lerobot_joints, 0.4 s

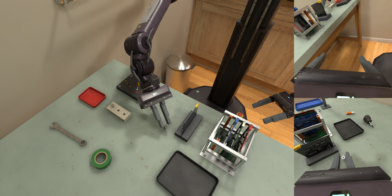R joints 58 10 -64 30 -46 16 -155, 673 7 861, 28 74 -62, 94 -35 0, 17. L joints -30 5 33 95 -70 -7 141, 333 247 783, 62 -59 -52, -79 -48 -39, 110. Torso joints 795. Camera 949 190 1381, -47 -45 -76, -67 74 -2
{"right_j1.pos": 58.3, "right_j2.pos": 9.6, "right_j3.pos": -64.3, "right_j4.pos": 30.5, "right_j5.pos": -46.5, "right_j6.pos": 16.2, "right_j7.pos": -155.0, "right_grip.pos": 16, "left_j1.pos": -30.2, "left_j2.pos": 4.6, "left_j3.pos": 32.9, "left_j4.pos": 95.0, "left_j5.pos": -70.2, "left_j6.pos": -6.9, "left_j7.pos": 140.8, "left_grip.pos": 100, "t1.pos": 795.4}

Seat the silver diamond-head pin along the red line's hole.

{"right_j1.pos": 59.7, "right_j2.pos": 8.7, "right_j3.pos": -71.2, "right_j4.pos": 29.0, "right_j5.pos": -42.4, "right_j6.pos": 20.7, "right_j7.pos": -150.3, "right_grip.pos": 16, "left_j1.pos": -30.2, "left_j2.pos": 4.6, "left_j3.pos": 32.9, "left_j4.pos": 95.0, "left_j5.pos": -70.2, "left_j6.pos": -6.9, "left_j7.pos": 140.8, "left_grip.pos": 100, "t1.pos": 795.3}
